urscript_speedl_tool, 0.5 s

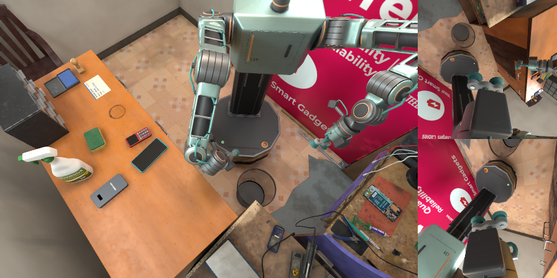R 86 902 321, 41 82 41, -71 56 -42, 40. L 374 746 306, -41 90 -15, -90 -42 -6, 40. Camera 1821, -1 91 41, 100 1 0

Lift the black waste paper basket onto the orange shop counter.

speedl(in_tool([0.097, -0.091, 0.194, 0.60, 0.12, -0.30]), a=5) # right
rq_move(0) # right
speedl(in_tool([-0.017, -0.099, 0.124, -0.36, 0.12, -0.13]), a=5) # left
rq_move(0) # left
